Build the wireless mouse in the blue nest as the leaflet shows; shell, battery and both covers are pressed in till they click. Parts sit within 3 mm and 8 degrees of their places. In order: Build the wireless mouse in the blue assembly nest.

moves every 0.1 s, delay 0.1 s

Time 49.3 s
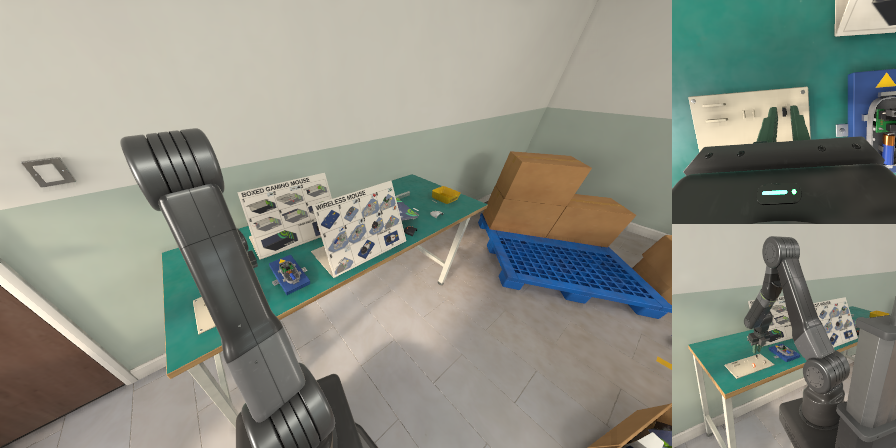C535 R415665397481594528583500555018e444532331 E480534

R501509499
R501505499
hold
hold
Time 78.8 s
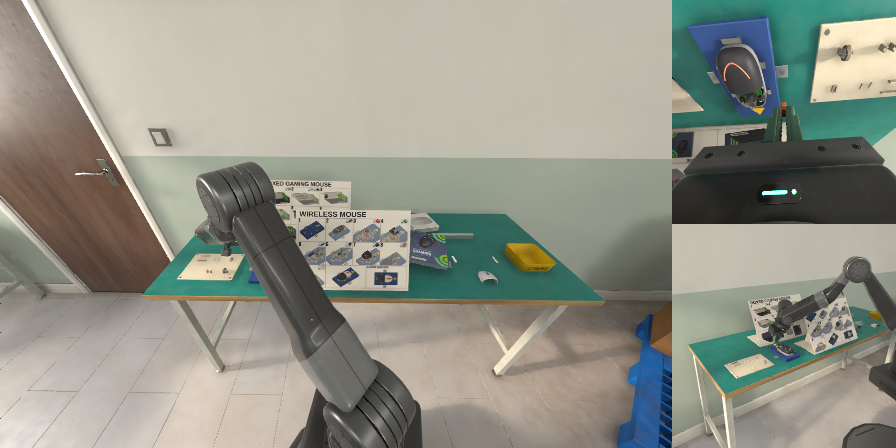C535 R417653425500593537400499501006e459548340 E514534

R537512509
R521509505
R507502501
hold
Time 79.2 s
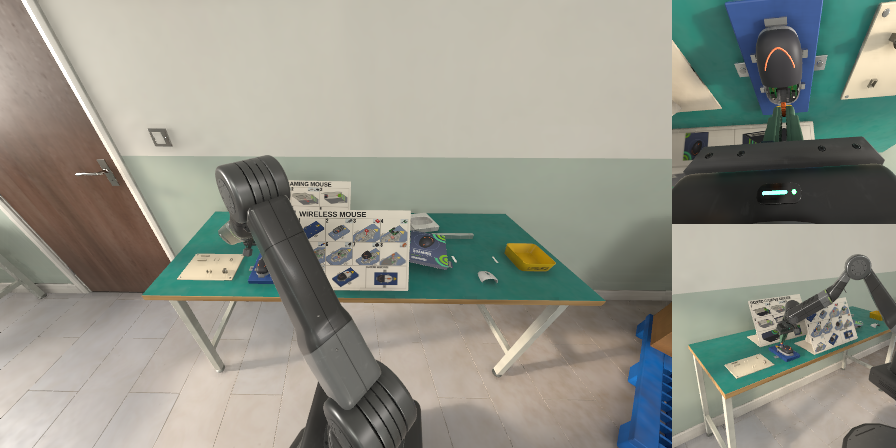C535 R430657429500593537400499501006e465546343 E514534

hold
R500500499
R500502499
R500504499
R501505499500501500500
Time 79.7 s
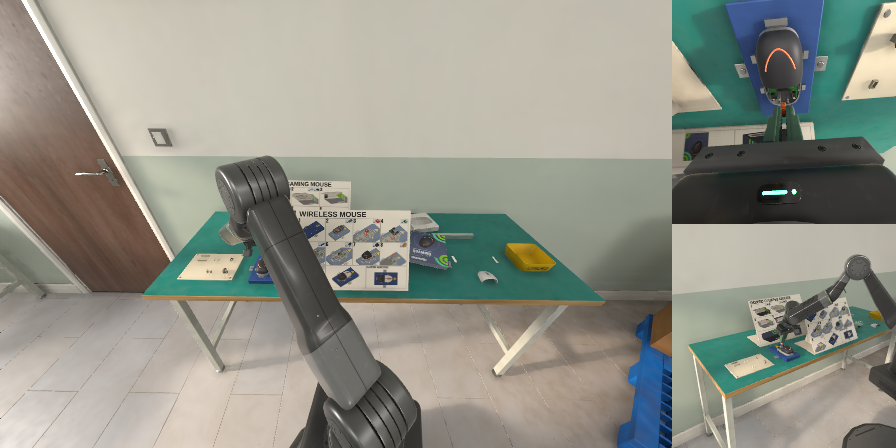C535 R430658429500593537400500501006e465547344 E514534

R501505499
R500504499
R500504499
R501504499
